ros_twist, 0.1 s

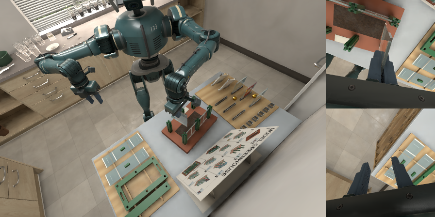R 369 -329 1092, 1 1 -100, 34 94 1, 40. L 557 46 1048, -1 0 -100, 59 -81 -1, 2. Base. Camera 930 -43 1641, -59 4 -81, 25 96 -13

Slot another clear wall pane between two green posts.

right_twist: {linear: {x: 0.000, y: 0.000, z: 0.000}, angular: {x: 0.00, y: 0.00, z: 0.00}}
right_gripper: {position: 0.041}
left_twist: {linear: {x: 0.024, y: -0.058, z: -0.001}, angular: {x: -0.02, y: -0.01, z: -0.27}}
left_gripper: {position: 0.000}
cmd_vel: {linear: {x: 0.000, y: 0.000}, angular: {z: 0.00}}
